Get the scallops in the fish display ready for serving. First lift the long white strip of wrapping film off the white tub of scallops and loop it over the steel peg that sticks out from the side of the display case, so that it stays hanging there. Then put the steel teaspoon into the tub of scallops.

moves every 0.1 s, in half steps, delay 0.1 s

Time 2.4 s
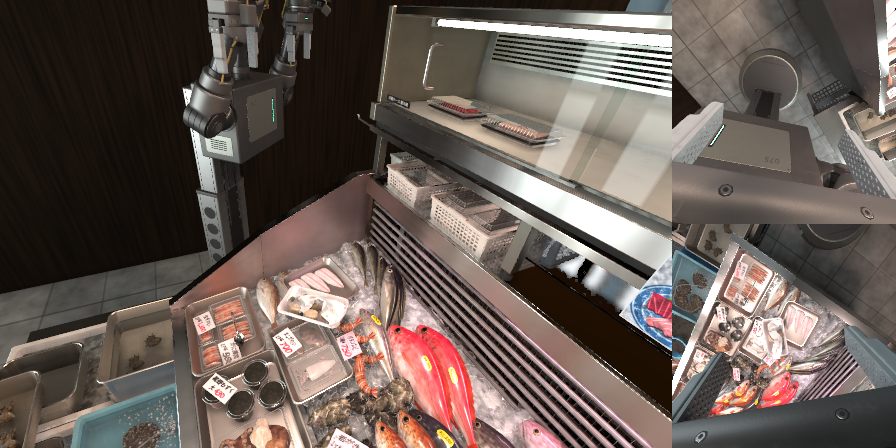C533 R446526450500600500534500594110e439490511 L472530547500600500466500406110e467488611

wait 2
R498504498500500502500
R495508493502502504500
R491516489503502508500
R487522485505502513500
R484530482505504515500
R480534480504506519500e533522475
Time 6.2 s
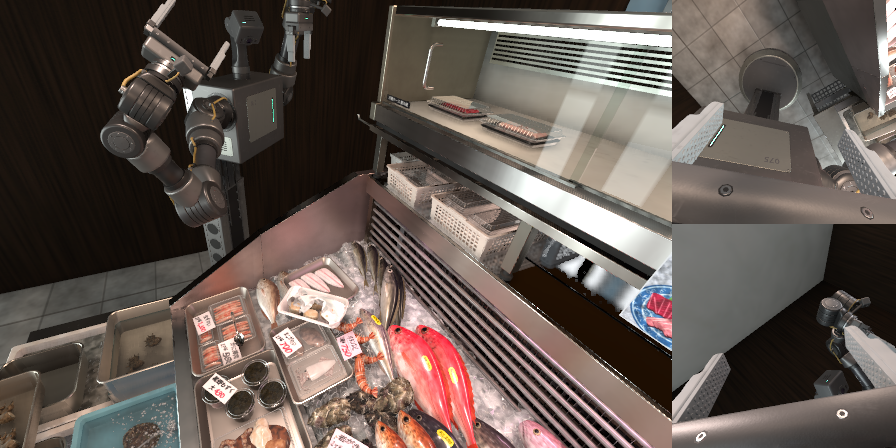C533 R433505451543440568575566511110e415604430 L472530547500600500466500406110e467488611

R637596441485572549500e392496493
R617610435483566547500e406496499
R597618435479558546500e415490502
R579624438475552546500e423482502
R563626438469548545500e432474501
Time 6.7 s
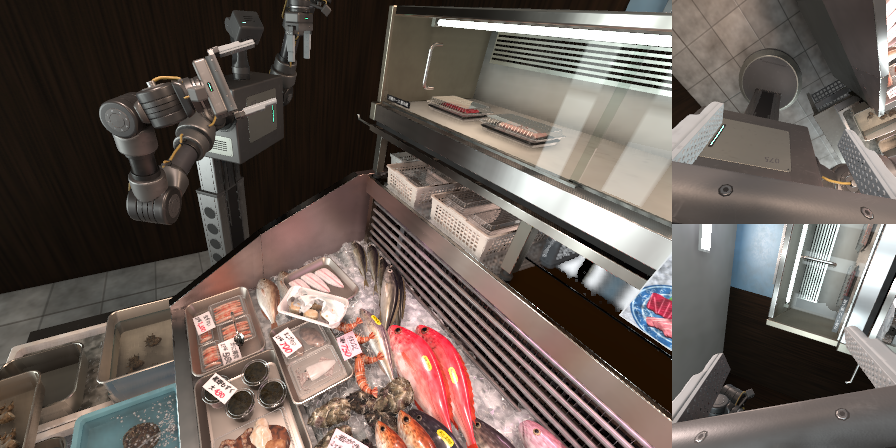C533 R465528437591476532535587466110e389604428 L472530547500600500466500406110e467489612

R548626443465544545500e438470502
R534620445465538545500e448466501
R523616450463534545500e458462500
R515610455464528543500e462462500
R506604460464524541500e466462501
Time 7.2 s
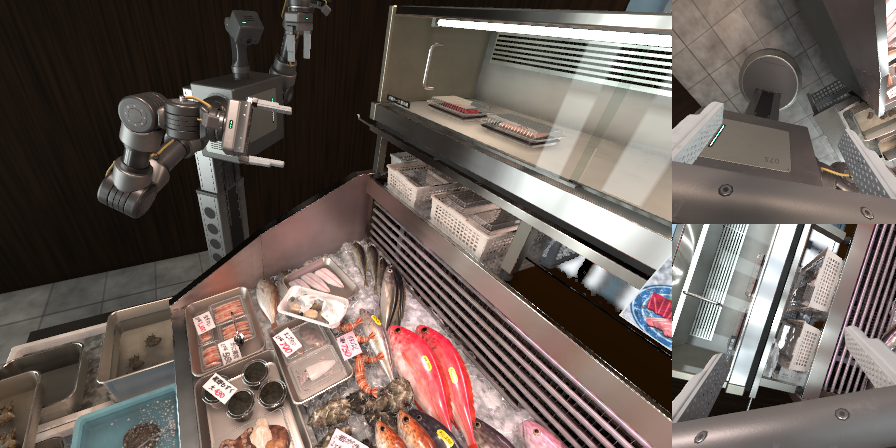C533 R477558423599516500487578439110e375597429 L472530547500600500466500406110e467488611

R500596464466520539500e474462499
R495586469466516537500e482464498
R493578473468512535500e484462498
R488570475469508533500
R488562481473506529500
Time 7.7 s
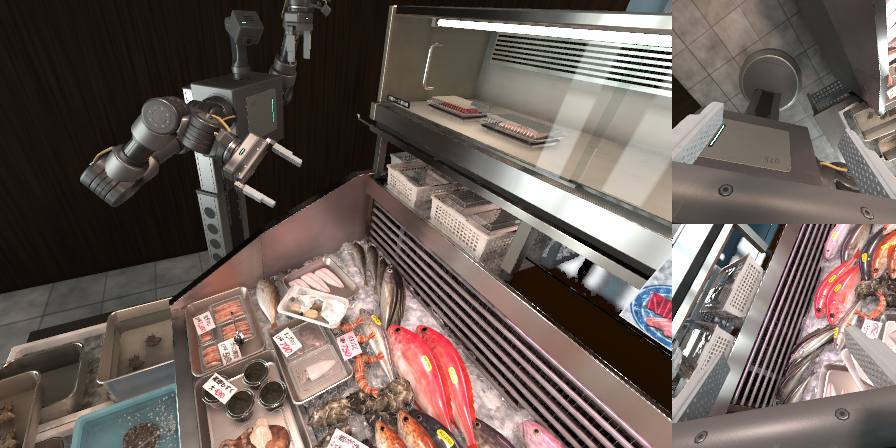C533 R477581415587543476456548425110e369588429 L472530547500600500466500406110e467488611

R488554483475504528500
R487546485477504524500
R489540489480502522500e496474498
R491532493484502518500e496474498
R493526493486500515500
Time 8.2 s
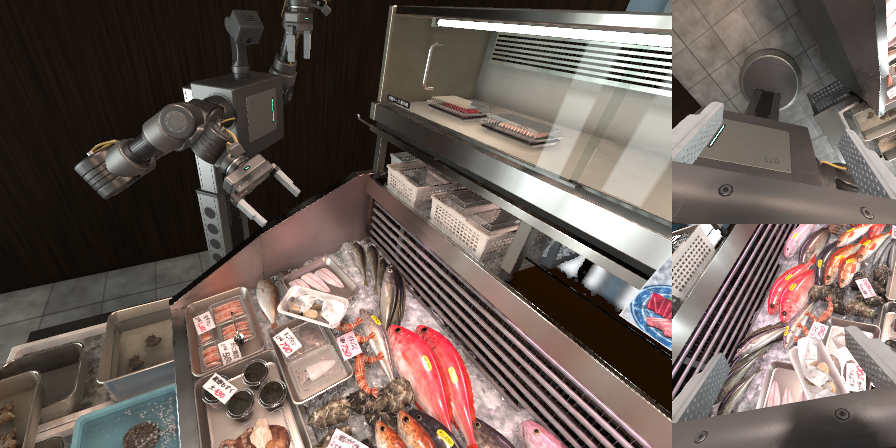C533 R474594410576554463445521419110e369583428 L472530547500600500466500406110e467488611

R492518495489500511500
R494514495493500507500
R498506498496500504500
R500504500
R500500502
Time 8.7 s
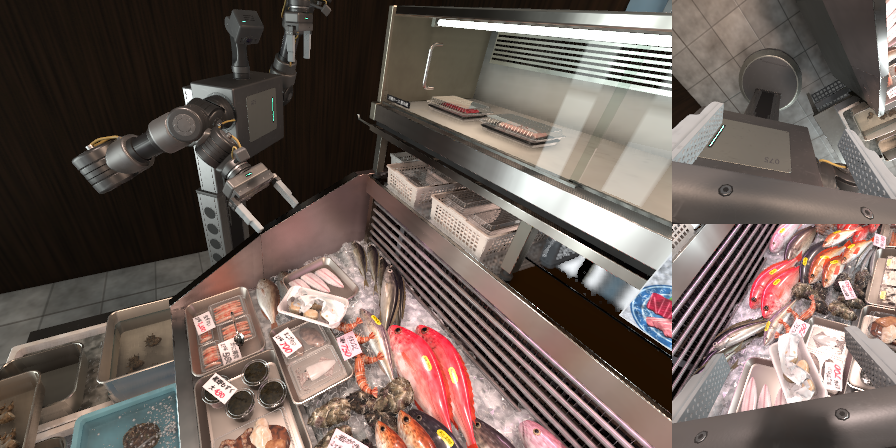C533 R473598409571557458444510418110e369581428 L472530547500600500466500406110e467488611

hold
hold
R500502502
R504522504
R507546511
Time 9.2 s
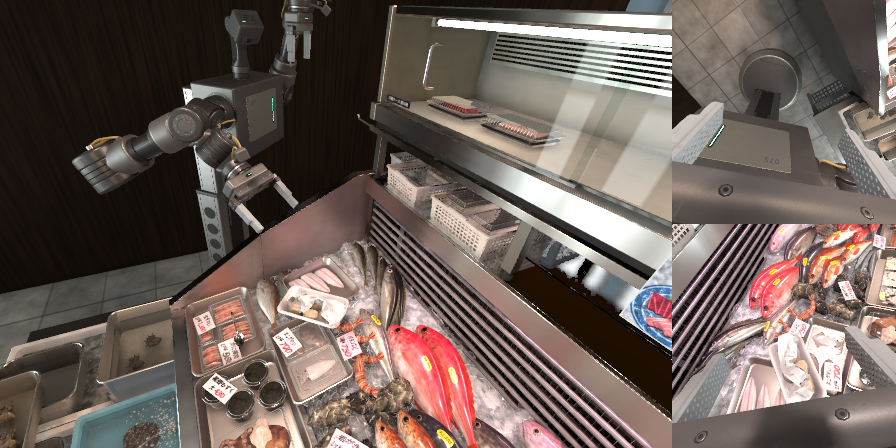C533 R473598409571557458444509418110e369581428 L472530547500600500466500406110e467488611

R513576515
R516596522e489526507
R518610524500502502500e492524503
R517616526e496524504
R519608526500500500500e496522502
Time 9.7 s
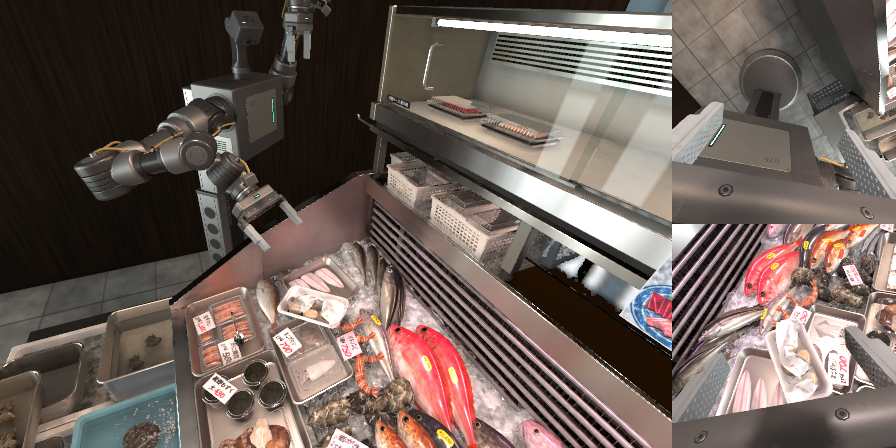C533 R475617413570558458443509418110e367586429 L472530547500600500466500406110e467489612

R516606524
R512584517
R509562513
R507530509
hold
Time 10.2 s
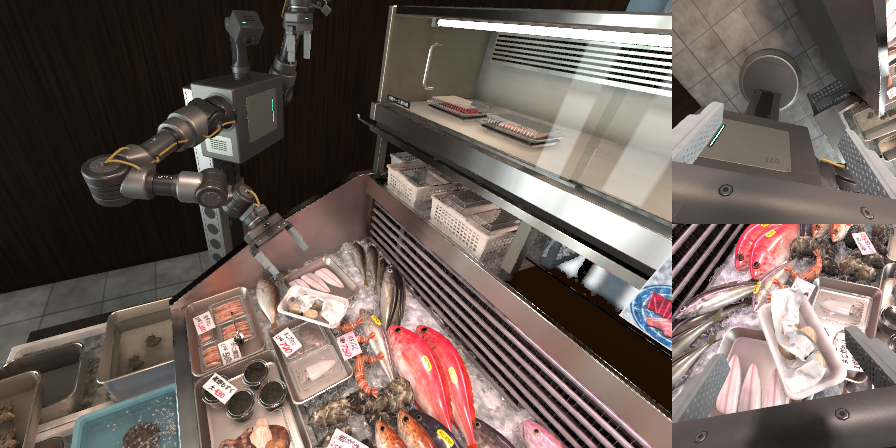C533 R479639418570558457443509418110e368591429 L472530547500600500466500406110e467488611

R502500502
hold
hold
R509512491502500498460
R520526482504502496500
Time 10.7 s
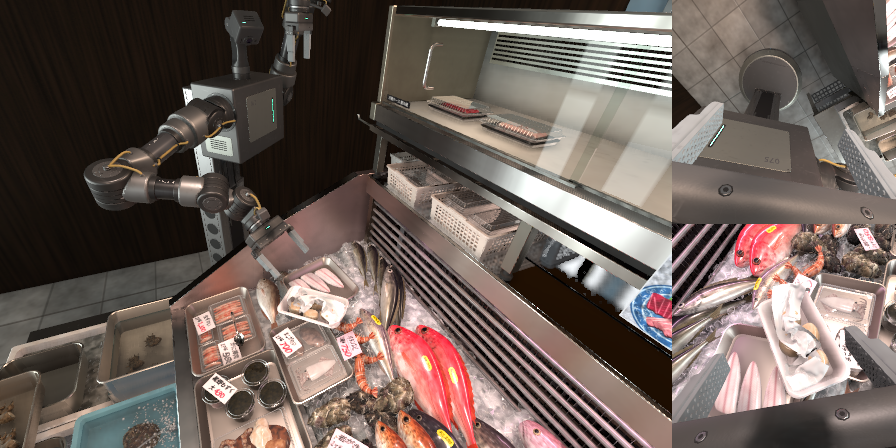C533 R479641418570558458443509418110e368593430 L472530547500600500466500406110e467488611

R533544469505502494500
R544554464505502494500
R548564461507502495500
R548568463507502495500
R539562472504502496500
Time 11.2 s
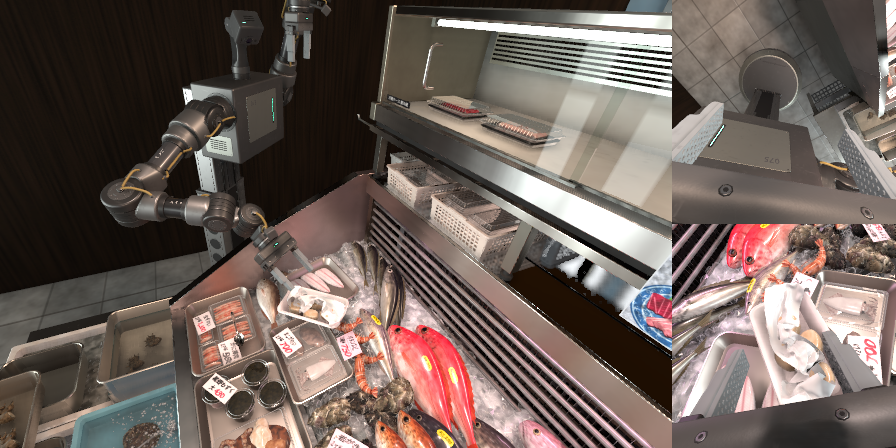C533 R487651411571557459442514419070e373609433 L472530547500600500466500406110e467488611

R530554481502502496500
R520542486
R513536491
R507518495
hold
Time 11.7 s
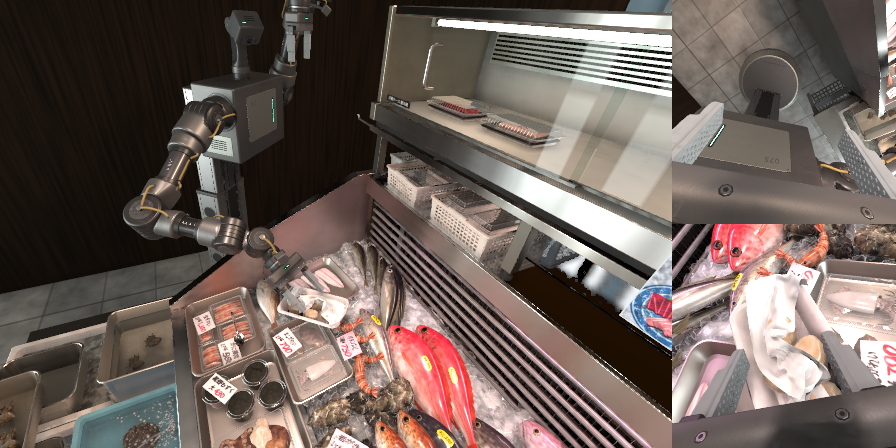C533 R494663406572556460442518420070e379622438 L472530547500600500466500406110e467488611

R500500500
hold
hold
R500500500500500500494
hold
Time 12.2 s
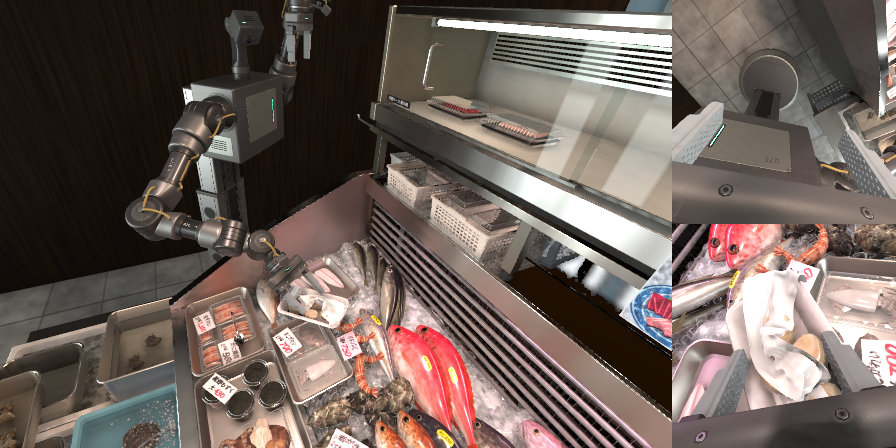C533 R495665406572556460442518420070e380623438 L472530547500600500466500406110e467488611

hold
R500498500500500500494
hold
R500498500500500500494
hold
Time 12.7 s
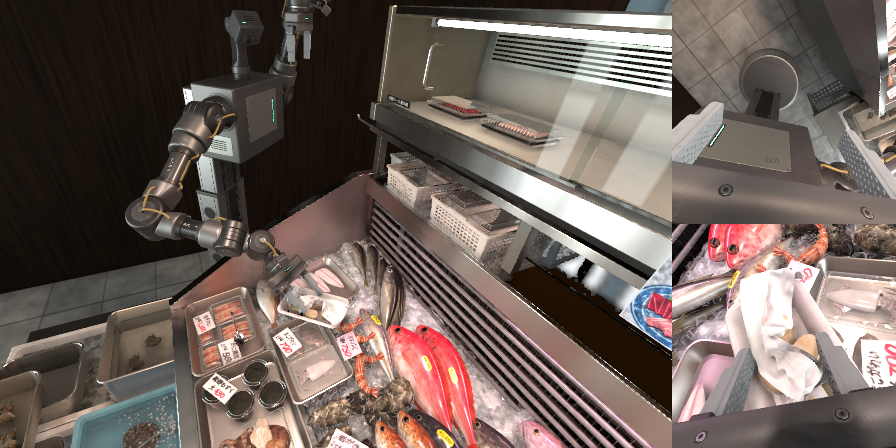C533 R495665406572556460442518420059e380623438 L472530547500600500466500406110e467488611

R500500502500500500494
hold
R500500500500500500494
hold
R500500500500500500494
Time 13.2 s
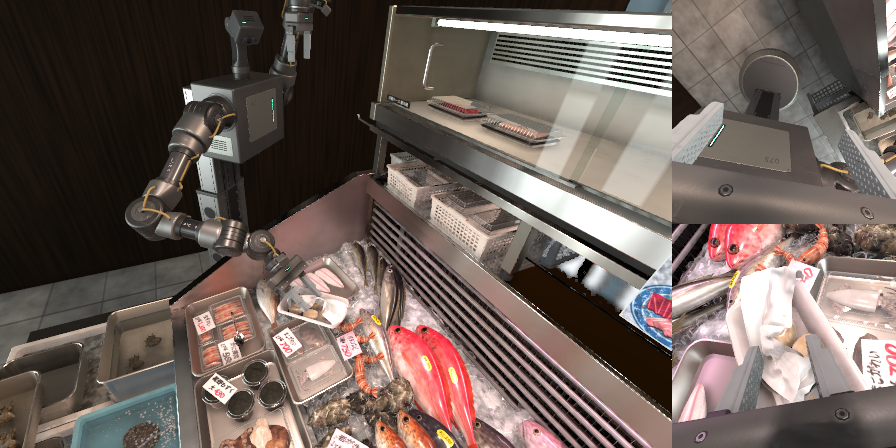C533 R495665406572556460442518420041e380623438 L472530547500600500466500406110e467488611

hold
R500498502500500500494
hold
R500498500500500500494
R500500500
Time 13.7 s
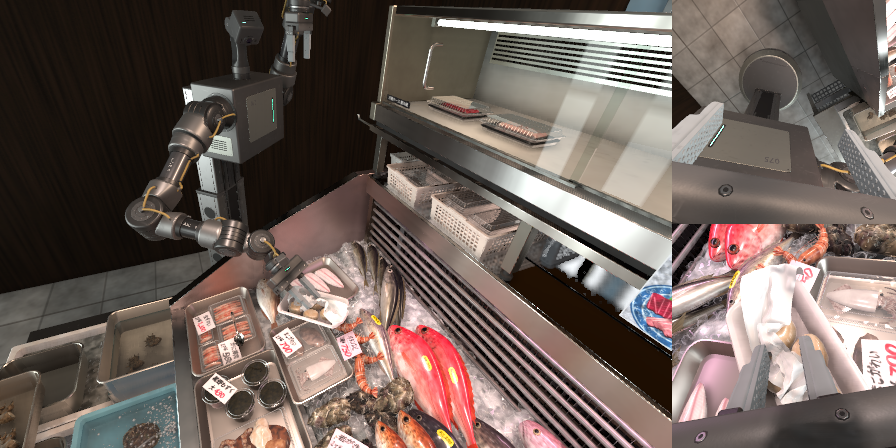C533 R495665406572556460442518421029e380623438 L472530547500600500466500406110e467488611

R500500500500500500494
hold
R500500500500500500494
hold
R500500500500500500496
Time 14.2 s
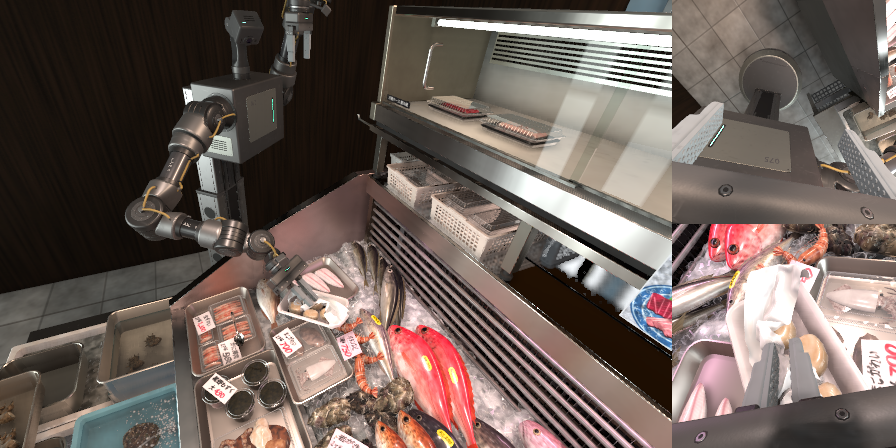C533 R495665406572556460442518421011e380623438 L472530547500600500466500406110e467488611

hold
R500500502500500500497
hold
hold
R500486500
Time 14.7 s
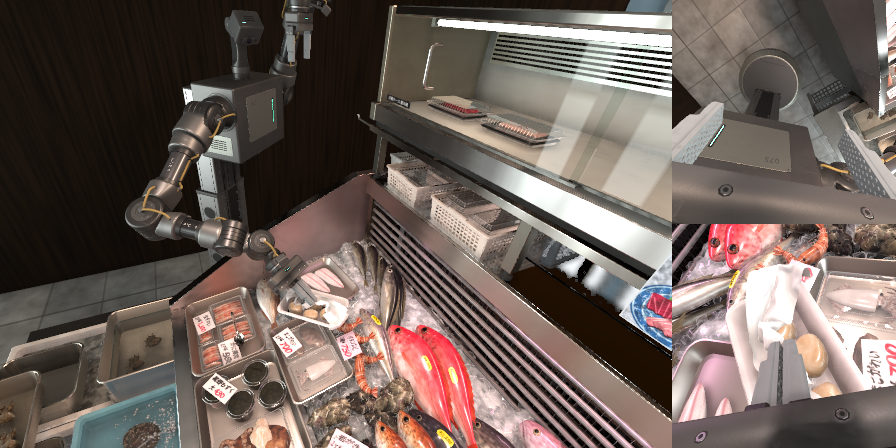C533 R495665406572556460442518421001e380623438 L472530547500600500466500406110e467488611

R500466500
R500440502500500500504
R501422508500498500500
R502410516498494500500
R503406528498490500500
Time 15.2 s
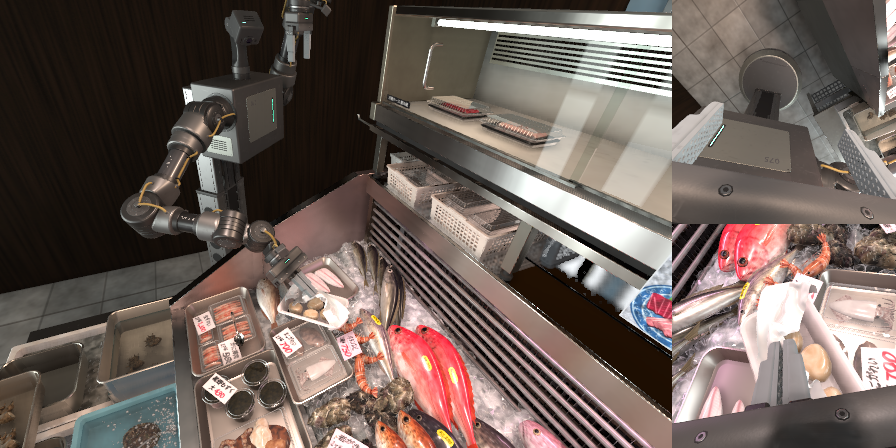C533 R495657406572556460442518421001e379617435 L472530547500600500466500406110e467488611

R501402546498484500500
R502402562498478498500
R503404575498474498500
R504404583498472498500
R506402585498472498500
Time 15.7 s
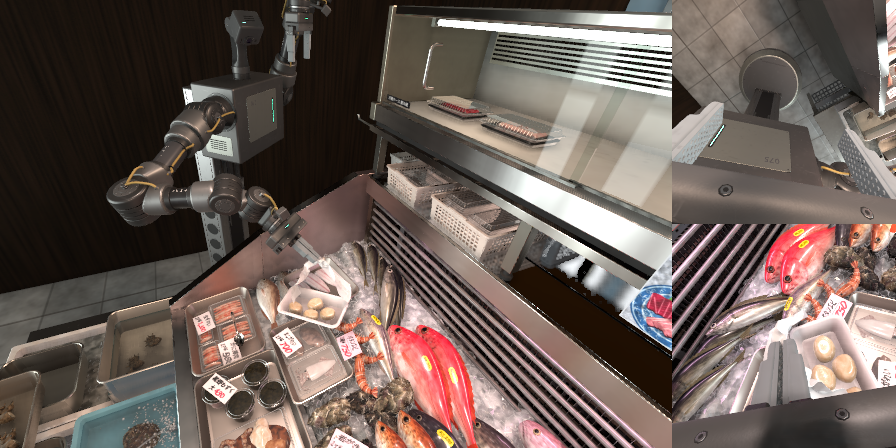C533 R495632418578554469454517413001e379603429 L472530547500600500466500406110e467488611

R506404585498472498500
R504406585496470498500
R503406587496470498500
R503404587496470498500
R503404587498470498500
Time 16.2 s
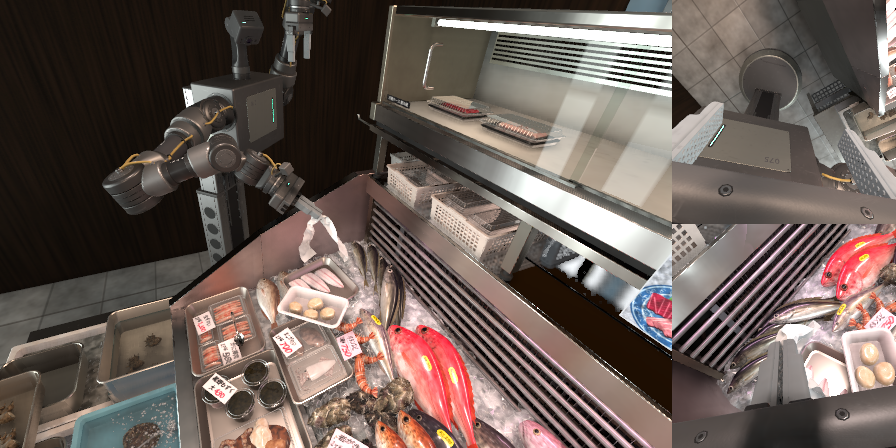C533 R496610438584552486475515404001e383592426 L472530547500600500466500406110e467488611

R503404587498470498500e555464489
R503404589498470498500e551450489
R503406589498470498500e547436491
R501406591496470496500e549432495
R501406589496472496500e547432497
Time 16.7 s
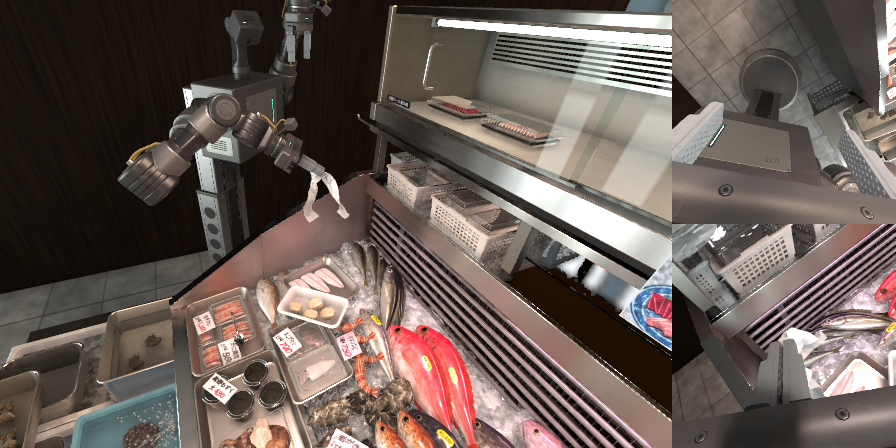C533 R496587459586550506499513401001e396583424 L472530547500600500466500406110e467488611

R501404591496472496500e548426503
R501406591498470498500e544420506
R499408588498470498500e539422510
R501406591498470498500e535416514
R499408590496472496500e530416517
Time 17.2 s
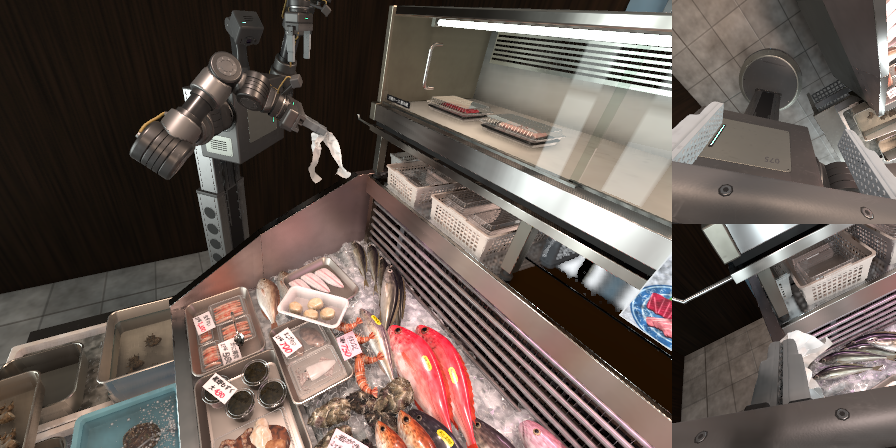C533 R496565480584549525523510403001e407565425 L472530547500600500466500406110e467488611

R499408590496472496500e540422522
R497408590496472496500e552430527
R499414588498472498500e547434529
R500418582498474498500e537432532
R499430570498478498500e529442529
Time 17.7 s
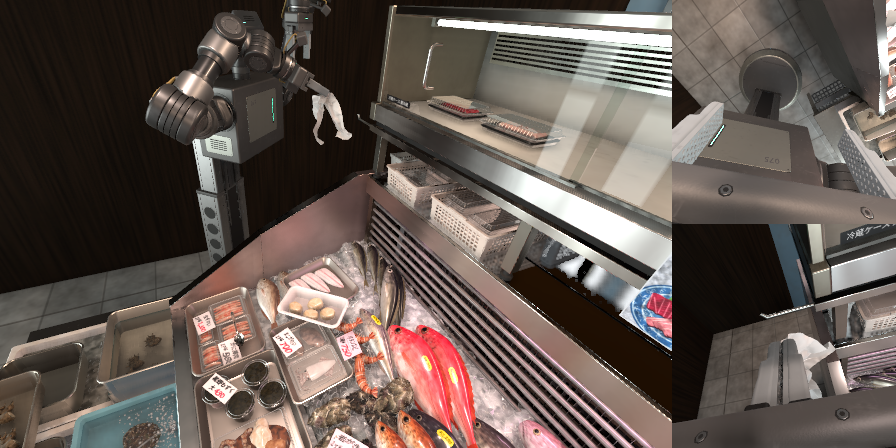C533 R496545499578548540543507410001e417546430 L472530547500600500466500406110e467488611

R497444554498482498500
R496464536498488498500
hold
hold
hold
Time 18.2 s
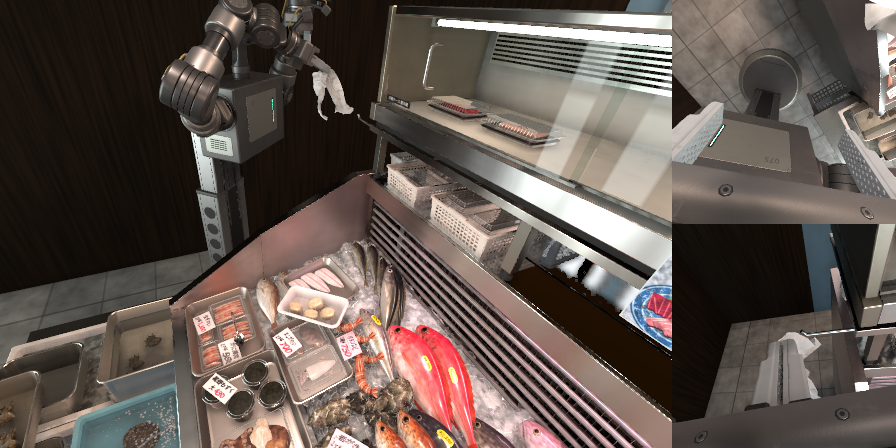C533 R496531513572548551556504417001e423536435 L472530548500600500466500406110e467488611

R500500500
hold
hold
hold
hold
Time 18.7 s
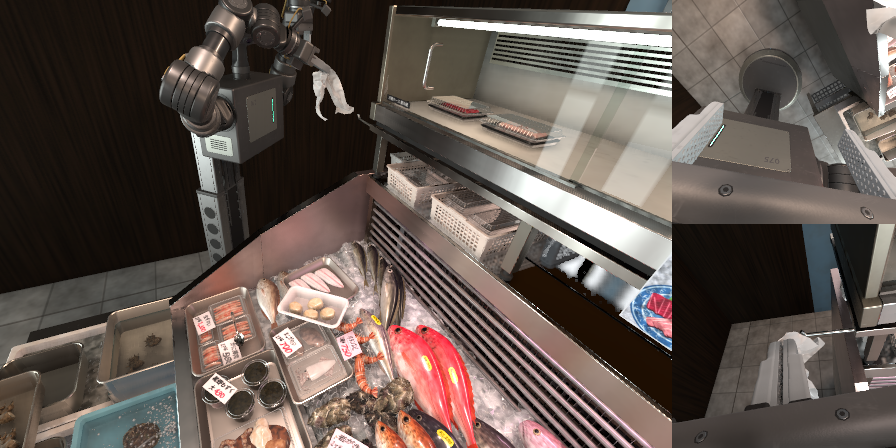C533 R496531513572547551556505417001e423537435 L472530547500600500466500406110e467488611

hold
hold
hold
hold
hold
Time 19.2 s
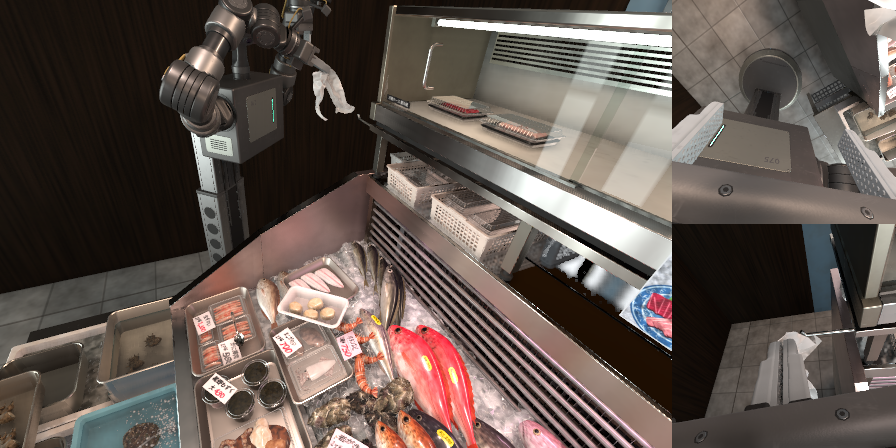C533 R496531513572547551556505417001e423537435 L472530547500600500466500406110e467488611

hold
R504500500
R520498504
R539498512
R564498523
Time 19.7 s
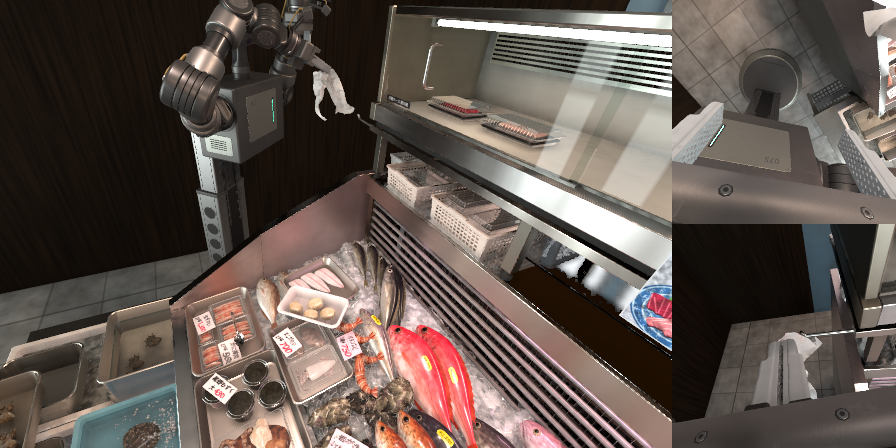C533 R497531513572547551556505417001e424536436 L472530547500600500466500406110e467488611

R584498529500500498500
R595502538
R595512540
R575536530
R553562515
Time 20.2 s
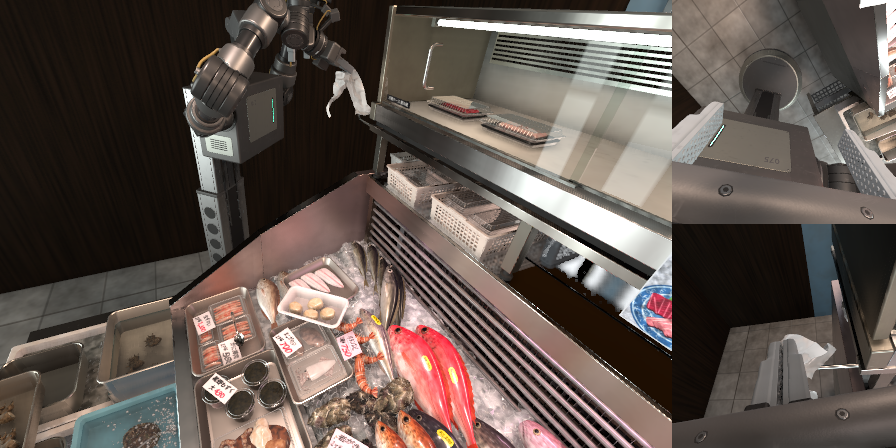C533 R516532520572547551556504417001e439534443 L472530547500600500466500406110e467488611

R526580501
R511586491
R508584485
R514576483
R520562480
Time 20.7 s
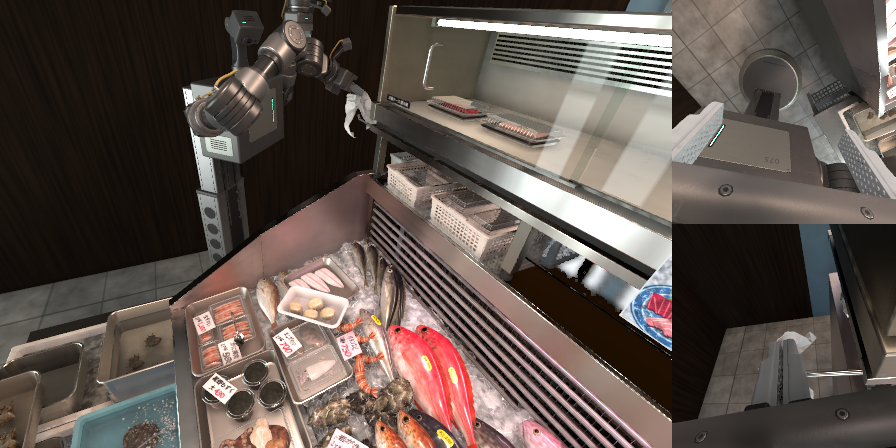C533 R524550521572547551556504417001e444546441 L472530547500600500466500406110e467488611

R524550476
R525536474e493526489
R521528476
R514516485
hold
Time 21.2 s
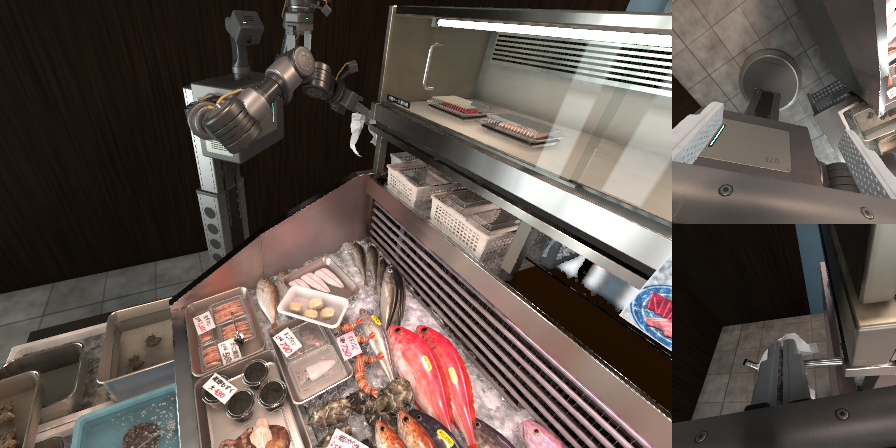C533 R529561515572547551556504417001e443555438 L472530547500600500466500406110e467488611

hold
hold
hold
hold
hold
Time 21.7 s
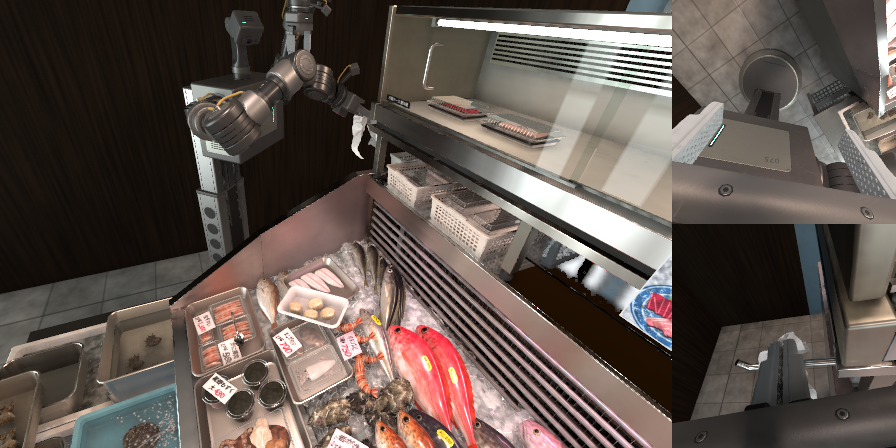C533 R530562515572547551556504417001e443555438 L472530547500600500466500406110e467488611

hold
hold
hold
hold
R500500500500500500538
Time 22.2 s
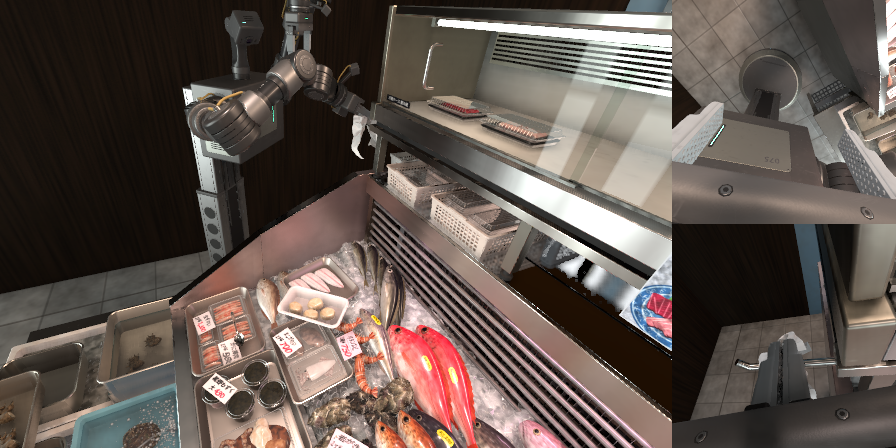C533 R530562515572547551556504417001e443555438 L472530547500600500466500406110e467488611

hold
hold
hold
hold
hold
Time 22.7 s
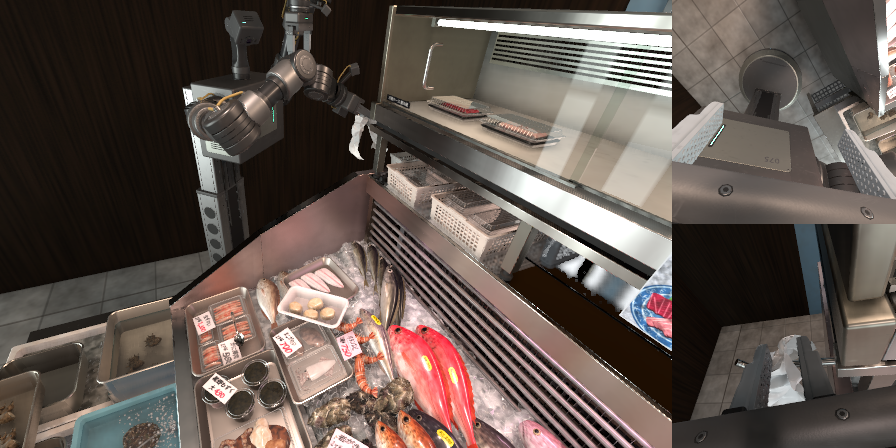C533 R530562515572547551556504417032e443555438 L472530547500600500466500406110e467488611

hold
hold
hold
hold
hold
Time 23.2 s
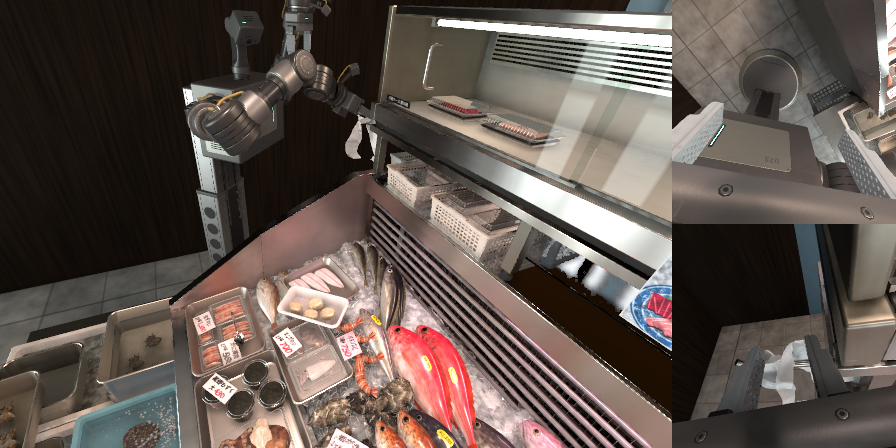C533 R530562515572547551556504417039e443556438 L472530547500600500466500406110e467488611

hold
hold
R496498500
R483488492
R464474482
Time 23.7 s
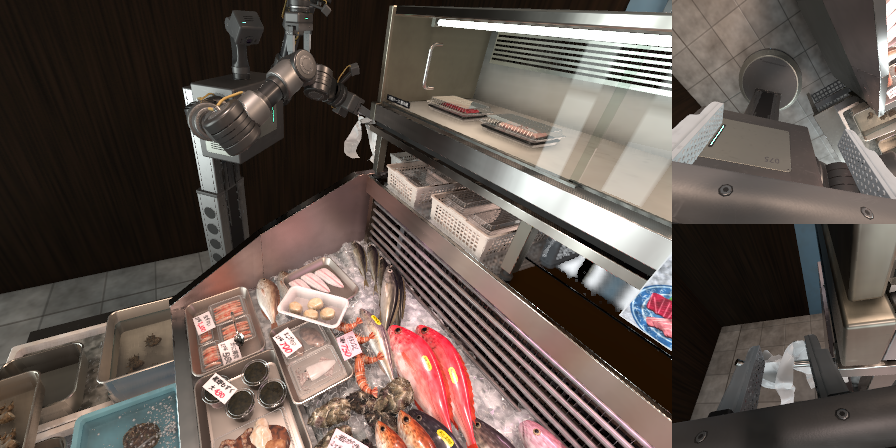C533 R530562515572547551556504417039e443555438 L472530547500600500466500406110e467488611

R445464470500504500500
R428464459500510502500
R420478440500520504500
R419496424498530504500
R435524411497536506500
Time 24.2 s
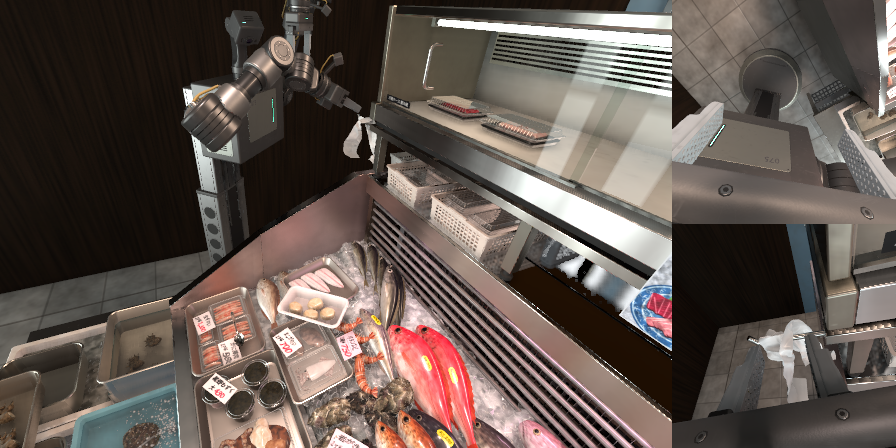C533 R516556506575547546550505414039e430552433 L472530547500600500466500406110e467488611

R453550403497540506500
R470568398497540506500
R478576397497540506500e438528482
R480580397497540506500
R478580397497540506500
